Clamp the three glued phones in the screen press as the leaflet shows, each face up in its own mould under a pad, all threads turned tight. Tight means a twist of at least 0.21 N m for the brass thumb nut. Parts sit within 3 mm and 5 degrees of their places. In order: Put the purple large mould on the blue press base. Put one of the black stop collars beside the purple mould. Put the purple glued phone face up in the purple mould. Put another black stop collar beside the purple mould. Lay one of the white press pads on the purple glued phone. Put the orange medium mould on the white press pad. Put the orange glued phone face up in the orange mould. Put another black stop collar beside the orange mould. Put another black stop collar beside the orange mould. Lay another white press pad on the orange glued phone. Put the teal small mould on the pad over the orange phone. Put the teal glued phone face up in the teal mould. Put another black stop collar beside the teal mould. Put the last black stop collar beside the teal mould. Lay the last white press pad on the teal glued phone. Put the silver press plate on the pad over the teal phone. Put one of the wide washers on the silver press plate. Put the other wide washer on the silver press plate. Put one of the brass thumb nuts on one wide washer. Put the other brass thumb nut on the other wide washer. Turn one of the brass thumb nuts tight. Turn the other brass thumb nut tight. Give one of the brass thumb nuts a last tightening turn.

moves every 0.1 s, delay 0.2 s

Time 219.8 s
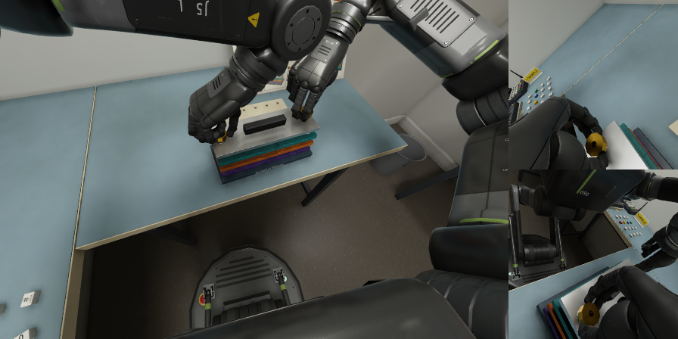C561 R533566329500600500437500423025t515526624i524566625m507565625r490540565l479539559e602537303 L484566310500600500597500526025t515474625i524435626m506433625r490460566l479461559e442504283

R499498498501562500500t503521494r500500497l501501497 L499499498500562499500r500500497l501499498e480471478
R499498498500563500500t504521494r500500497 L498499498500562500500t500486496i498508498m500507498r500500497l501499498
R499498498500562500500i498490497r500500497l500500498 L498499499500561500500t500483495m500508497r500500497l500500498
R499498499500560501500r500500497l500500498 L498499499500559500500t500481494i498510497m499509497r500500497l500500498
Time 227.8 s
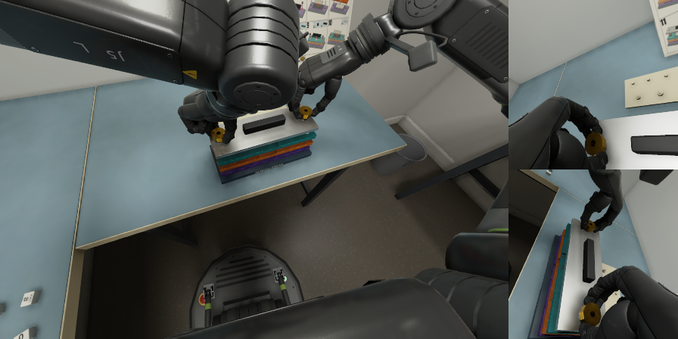C561 R533566329501600500401501511023t515527624i524564626m506566625r490540564l479540557e619536287 L484567310500600500570500429023t516472624i524435625m506433624r490460561l479461556e427499278

R499498500500556501500r500500497l501501498e495486503 L499499499500555500500r500499497l500499498
R499498500500557501500r500501497l500500498 L499499499500555499500
R499498500500558501500 L499499499500556499500e454530484
R499498499501558500500r500501497l500500498 L499499499500556499500t499482494r500499499l500499498
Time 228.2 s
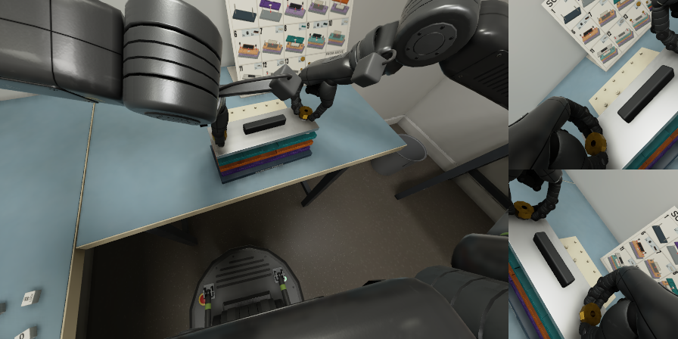C561 R533566329501600500433501574022t515527624i524563625m506565625r490540561l479541555e621534284 L485567310499600500507500400022t516472624i524436625m506434625r490460559l479460553e409505274

R500497499501556500500 L499499500500555499500
R500498499500554500500t502518495e458475530 L499499500500553499500t499483495
R500497499500540500500t501509498i499495499m500495498r500501500 L499499500501539498500t500492498i499504499m500503499l500500501e487531501
R500497498500518500500t500499500i500501500m500499500r500500501l500500501e485485507 L499498500501517499500t501500500i500499500m500499500r500501500
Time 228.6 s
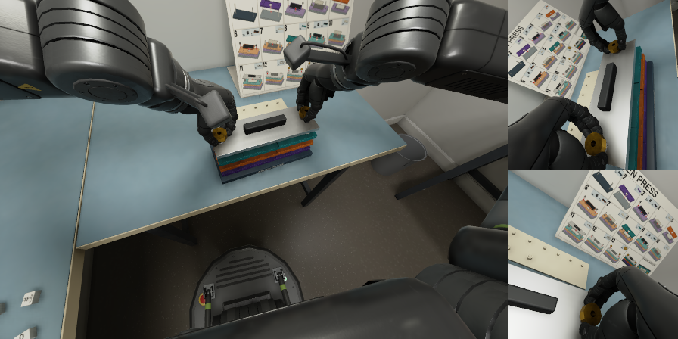C561 R533566329500600500499500600022t515527624i524564625m506566625r490541557l478541552e611526293 L485567310499600499441499419022t516472624i524436625m506434625r490459557l478459551e394516269

R500498498500491500500m500501500 L499499500500491499500t500501500i500499500
R500498498500469500500t500498500i500501500m500501500 L500499499500469500500t499501500i500499500m500498500
R500499498500454500500t500498500i500501500m500502500 L500499499500454500500t499502500i500498500m500498500
R500499499500446500500t500497500i500502500m500503500 L500499499500446501500t500503500i500497500m500497500
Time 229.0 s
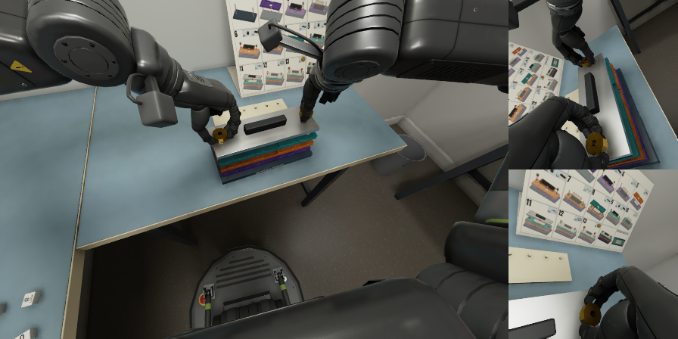C561 R533566329500600500529500596026t515526624i524565626m506567626r490541558l478541553e605521297 L485567310500600500420500440026t517474624i525434625m506432625r490459557l478459552e392522269

R500499499500442500500t500497500i500505499m500504499r500500502l500500502e536523469 L500499500500442500500m500497500
R500499499500442500500t500498500i499506499m500504499r500498503l500500503 L500499500501442500500m500499500
R500499499501443500500i500504500m500502500r500499505l500500503 L500499499501443500500t499501500i499498500r500500503l500500502e551470516
R500499500500444501500i500501500m501500500r500500504l501498503 L499499499500443500500r500501504l500500503
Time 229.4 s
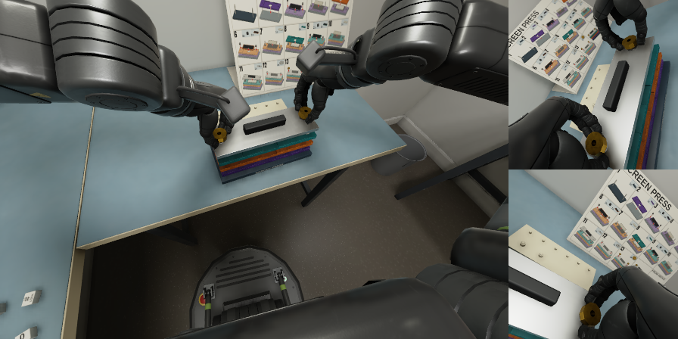C561 R533566329501600499466501594032t515523624i524568626m506570626r490541558l478541553e617529288 L484567310500600499472499404031t516477624i525431625m506429625r490459557l478459552e399512271

R500499500500444501500r500501503l501498503 L499499499500443500500m500499500r500500507l501501505
R499499500500442501500i500499500r500501503l501499503 L499499499500442501500l500500503
R499499499500440500500r500500502e484504521 L500499498500440501500l500500502e556483507
R499499499500438500500 L500499498500439500500r500500502l500500502
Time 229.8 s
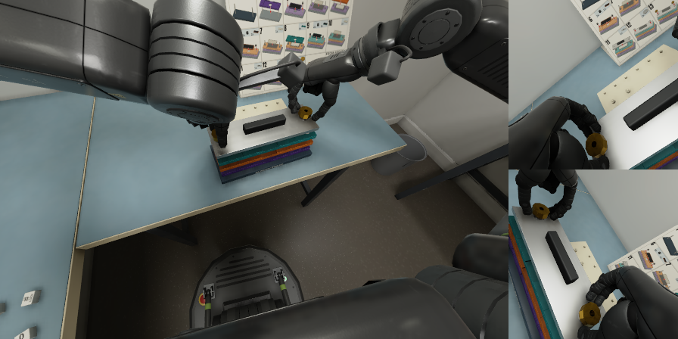C561 R533566329501600499413501549035t515522624i524572625m506572625r490540564l479539558e621534284 L484567310501600500543500410033t516478624i524429625m506429625r491460561l478459555e417502277

R499498498500438500500t500501500m500499500r500500501 L500498498500439500500t499499500i500501500l501501503
R498499498500438500500t500505500i500495500m500495500e463502536 L500499499500439500500t499496500i500505500m500504500e529520517
R498499499500439500500 L499499499500439500500
R498499500500453500500t500504500i500495500m500495500 L499500499500454500500t500496500i500505500m500504500
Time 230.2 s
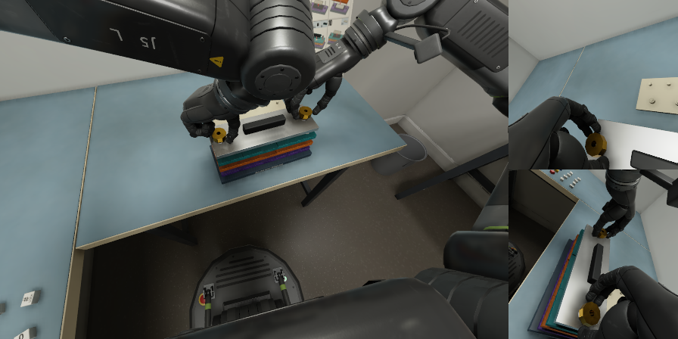C561 R533566329501600500404500473035t515522624i524572625m507572625r490540566l479539559e613536293 L484567310500600500594500465034t515478624i524429625m506428625r491460565l478460559e435499280

R499499499500475500500t500499500i500495500m500495500 L499499498500476500500t500496500i500501500m500504500
Ri500495500m500495500 L500499498500493500500t501501500m500504500
Ri499500500m500495500 Lt501498500i500502500m500501500
Rt501508499i499497499m500498499r500500499 Lt501490498i499507499m500502499r499500499l500500498
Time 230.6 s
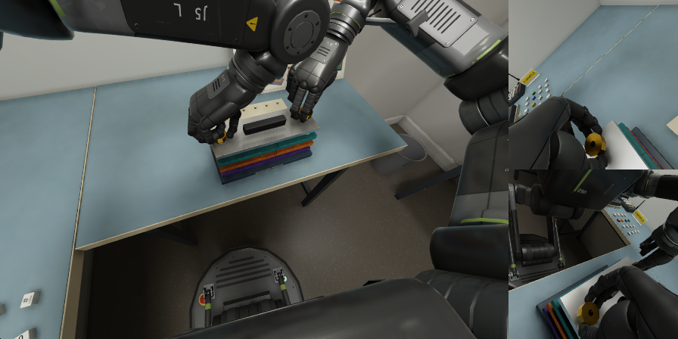C561 R533566329500600500436499423026t515525625i524567626m507566625r490540566l479539559e602536302 L484567310500600500597500525027t514475624i524434626m506432625r491460566l479461560e441504283

R500499500500506500500t501516497i499494498m499495498r500500497l500500498 L499499499500507500500t501482495i499510497m500506497r500500497
R500499499500525500500t502522494i499490497m499492496e518497486 L499499499500527500500t502479494i498511497m499508497l500500497
R500499499501544500500t501517495i499491497r500500497l501500497 L499499499500547500500t502481494r500500497e490477485
R500499498501556499500t502518495i499489497m500491496r500500497 L499499499501559499500t502480494i498512496m500508497r500500497l501499498e485469478
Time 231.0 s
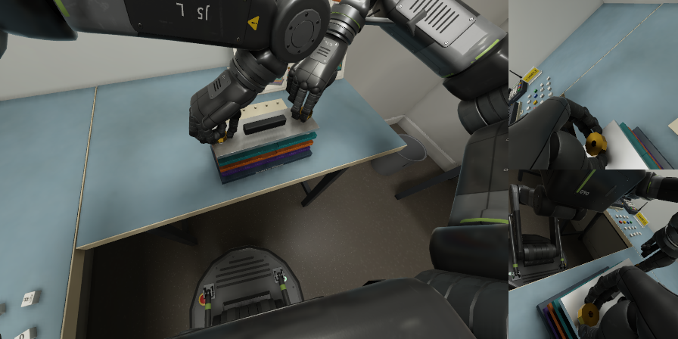C561 R533566329500600500436500424024t515525625i523565625m506564626r490540565l479539559e602536303 L484567310500600500597500524024t514473624i524434626m506434625r490460564l479460558e442505284

R499499498500559500500t504519495i498488497m500489496l501501497 L499499499500563500500l501499498
R499498499500559500500r500500497 L499499499500563500500r500500497l501499498e461491486
R499499499500559501500r500500497l500500498 L499499499500563500500e450506492
R500498499501558500500t506520494l500500498 L499499499500562499500i499512497r500499497l500500498
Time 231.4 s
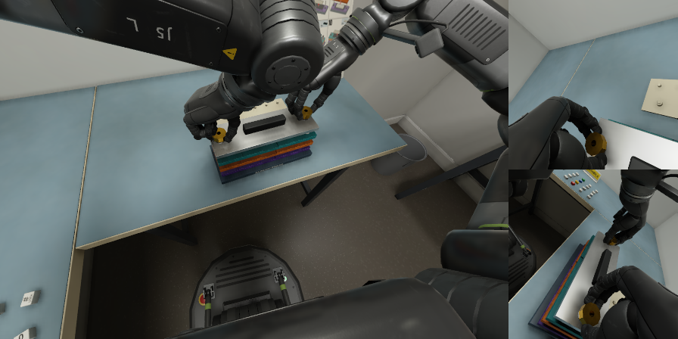C561 R533566329501600500403501475022t512527624i524564625m506564625r491540561l479539556e614535293 L484567310500600500591500459023t514473624i524435625m506435624r490460561l479460556e436496278

R499498498501557501500r499501497l500500498 L499499499500561500500
R499499498501556500500 L499499500500560500500m499507498l500500498
R499499498501556501500e496486503 L500499499500560500500
R499498498500555500500t506520494r500501499l500501499 L500499499500558500500t500480494m500506498r499499499l500499498
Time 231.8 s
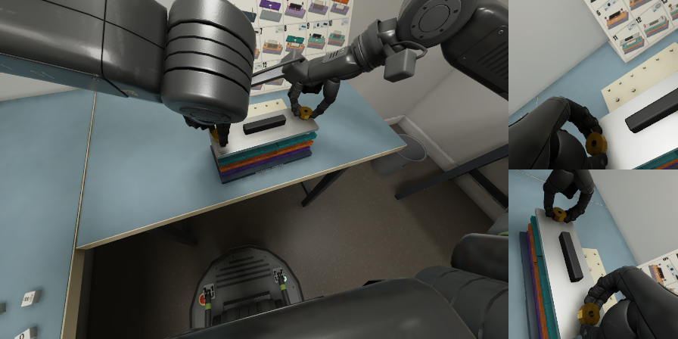C561 R533566329501600500412501547022t513527624i524564626m506564625r490540558l479540553e621534284 L484567310500600500534500406023t515473624i524435626m506435624r491459558l479459553e416500274

R498498498500554500500 L500499499500558499500
R498498498500552500500 L500499499500556499500t496480494r499499499e466533489
R498498498501550500500r500502499l500501499e466475528 L500499499500554499500
R498498498501540500500t504512497i499493498m500494497r500501500 L501499498501544499500t496488497i498507498m501503499e488530502
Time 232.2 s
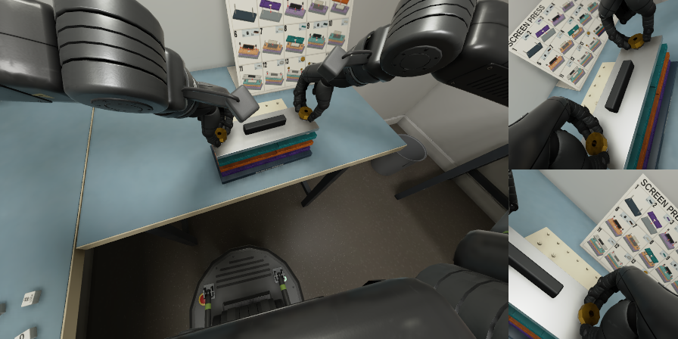C561 R533566329500600499463501593022t513527624i524564626m506564625r490541557l478541552e618529286 L484567310499600499461499408022t519473624i525435626m505436624r490458557l478459551e398511269

Rt501502500i500499500m500499500r500499500l500499500 Lt498498500i500501500m500501500
R498498498500499499500t500499500i500501500m500501500l500499501 L499499500501500500500t499501500i501498500m499500500
R498498498500477499500t501498500i500501500m500501500r500499500 L498499500500475501500t499502500i501496500m499499500
R499499498500461499500t501498500i500502500m500501500 L498500499500458501500t498502500i500496500m500498500
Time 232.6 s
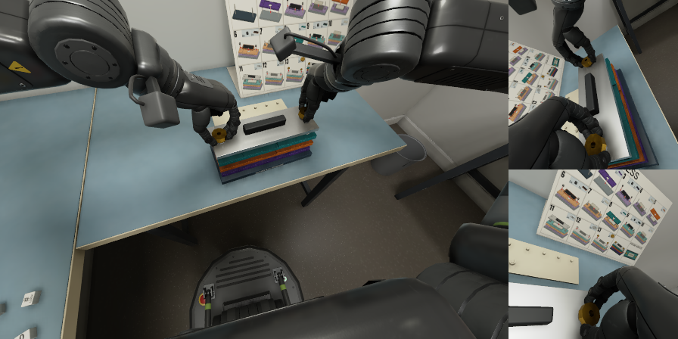C561 R533566329500600500513500599024t513526624i524565626m506565626r490542556l478541551e609522294 L485567310501600500418500443022t520473624i524437625m506435625r490458556l478458551e391522268

R499499499500452500500t500497500i500502500m500502500 L499500499500449501500t499502499i500496500m500498499
R500499499500449500500t501496500i499505499m500505499r500499502l501500502 L500499499501445500500t498504500i500494500m501495500r500501502l500501502
R500498499500448500500t501498500i500504499m500505499r500499506l501499504 L500499499501443500500t497503500i499496500m501495500r500501504l500501503
R500499499501447500500m500503499l500499503e513513486 L500499500501442500500m501497501l501503504e550469516
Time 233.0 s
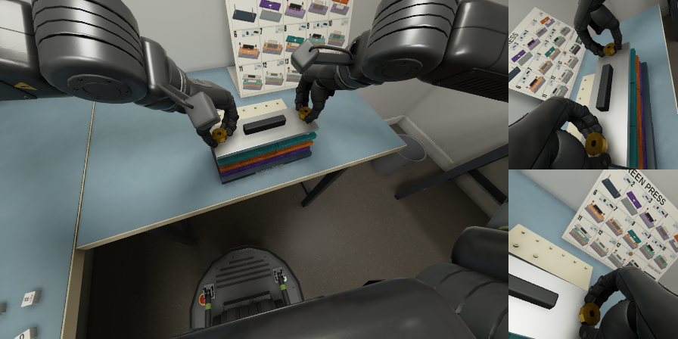C561 R533566329501600499473501596029t513524624i524568626m506568626r490541557l478541552e616527288 L484567310500600499449499414028t519475624i525432626m505432625r490458556l478458551e395514269

R500499499500446501500t501500500l501498503 L499499500500441501500t498500500i499500500r500501506l501501505
R500499500500446501500r500500502l501499503 L499498499500441501500t498500500l500500503
R499499500500446500500r500500502 L499498498500441501500r500500504l500500503e556485514
R498499499501445500500r500500502 L499499498500441500500r500500502
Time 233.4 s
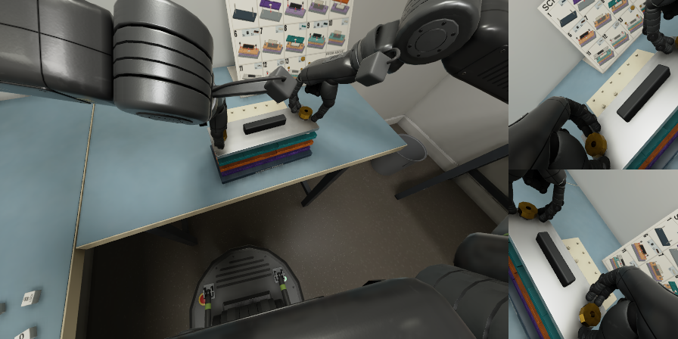C561 R533566329501600500419501559035t514522624i524572625m506572625r490540562l478539556e622533283 L484567310501600500520500402035t516478624i524428626m506428625r490460561l479461555e412503274

R499499498501445500500r500500502l500500502 L499499499500441501500r500500502e552485504
R499499498500445500500t500502500i500499500m500498500r500500502 L500499499500441500500t500497500i500503500m500502500l501500501e548489502
R499499499500445500500t500505500i500496500m500496500 L500498499500441501500t500495500i500505500m500505500e536505509
R499499499500447500500m500496500 L500499498500444500500t500495500i500505500m500505500e519529521
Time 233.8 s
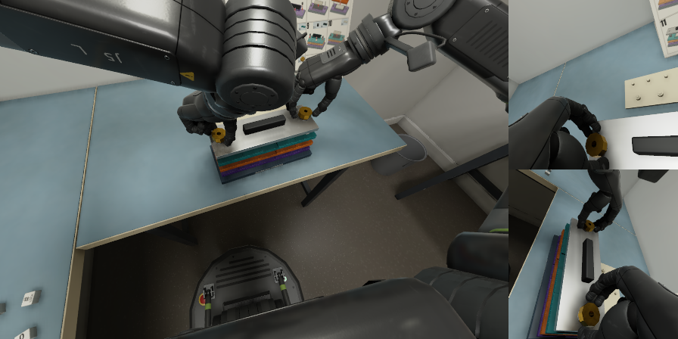C561 R533566329500600500400500493035t515522624i524572625m506572625r490540565l479539558e617535290 L484567310500600500582499443035t515478624i524428625m506429625r490460565l478461558e431498279

R498499499500463500500t500504500i500496500m500496500 L499500499500461500500t500495500i500506500m500505500
R498499499500484500500t500499500i500496500m500496500 L498500499500483500500t500495500i500503500m500501500
R500498498501511499500i500496500m500496500 L499499498501511500500t500497499m500502499
R501498497501531499500i500496500m500496500e522498481 L500499497500531500500t502488497i499503499m500505498r500500498l500500499e496481488
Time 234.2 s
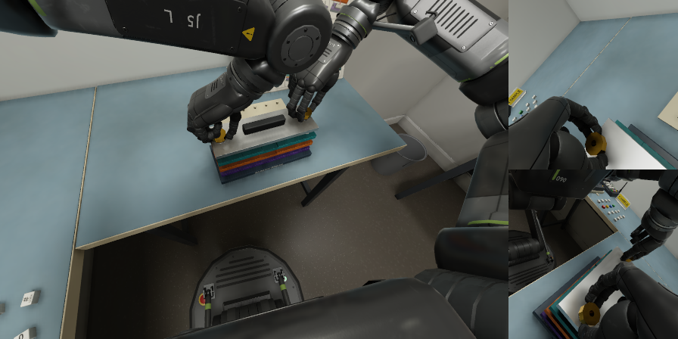C561 R532566329499600500424499435028t515525625i524568625m506568625r490540566l479539559e605535300 L484567310500600500600500508026t515474625i524434626m506432626r490460566l479461559e440503283

R500498498501544500500i499500500m500496500 L500499498500544500500t502481494i499507497m500509496r500500497l500500497e491472481
R500499499500548500500t500505499i499499499m500499499 L499498498500547500500t500480494i499509497m500509497
R500499500500548500500t501513498i499496499m500495498r500501498l500501498 L498499499500548500500t497480494i499511497m500509497r500500497l501499497
R499499501500549500500t502520495i499492498m500491496r500500497l501500497 L498499500500548499500t493482494r500500497e467497491
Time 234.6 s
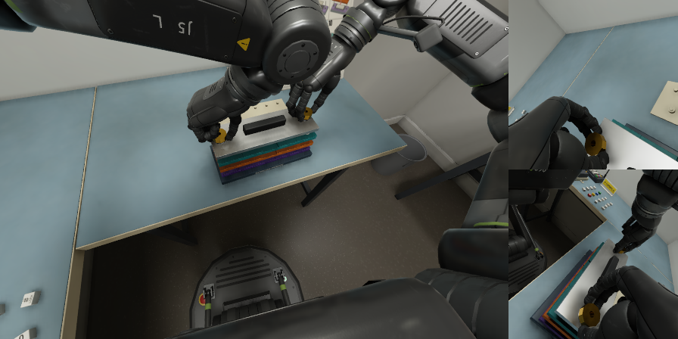C561 R533566329500600500409500458027t515523625i524565625m506565626r490540566l479539559e611535295 L484567310500600500598500480023t519472624i524434625m506434625r490460564l479461558e439498280

R499499501501548501500t502519495i499491498m499489496l501500497 L499499500500548500500t488482494l501499498
R499499500501547501500t502519494i499490497m499487495r500500497l501500497 L500498500500547500500t487481494m500506498r500500497l500500498
R499499500501533501500r500500497 L500498499500534500500t485481494l500500498
Rl500500498
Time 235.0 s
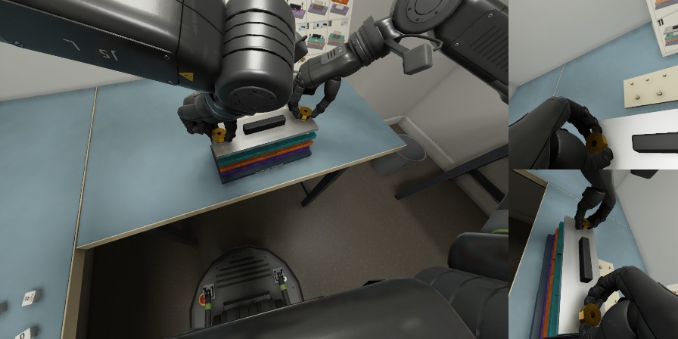C561 R533566329501600499402501518023t515527624i524563625m507566626r491540563l479539557e619535286 L484567310500600500569500428020t525471624i524434625m505437624r490460561l479460555e428496276

R500498500t502517495i498493498m499489496r500500497l500500498 Lt483482493r500499498l500499498
Rt503520495i498493498m499488496l500500498
Rr500501497l500501498
Ri499492497 L497499498500501500500t484483494i499507498m502510497r500499499l500499499
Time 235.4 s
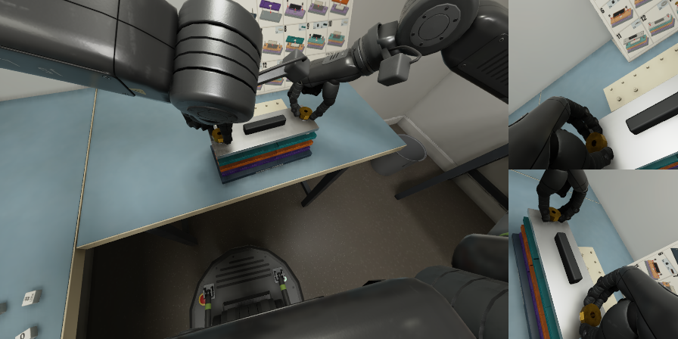C561 R533566329500600500411500546023t514527624i524562625m506566625r491540560l479539554e622534283 L484567310500600500546500411020t526470624i524435625m504436625r490460559l479460553e421497275

R500499500500503499500i499491497r499501498l500501499e501497499 L496499498500503500500
R500499500500518499500e501493497 L496499498500519500500
R500499500500537499500 L496499498499537500500i499505498m500510496r499499499
R500498500501538500500t502518494r500501499l500501499 L495499497500538500500
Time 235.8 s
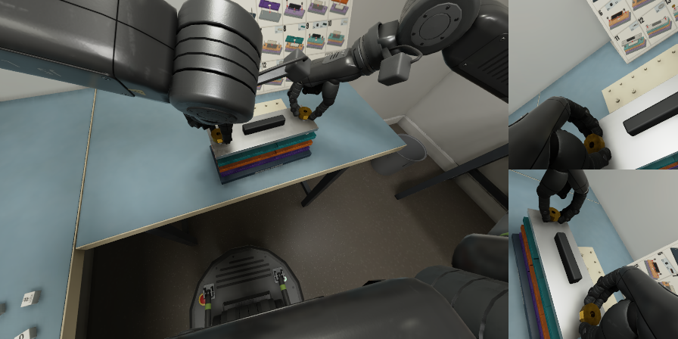C561 R532566329499600500411500546022t515527624i524563625m506566626r491541557l479540552e621534283 L485567311500600500544500410019t523470624i524438625m507434626r490459557l478458551e420497275

R500498500501524500500 L496499498500523500500
hold
Rm499487495r500502499
L498499499500501500500
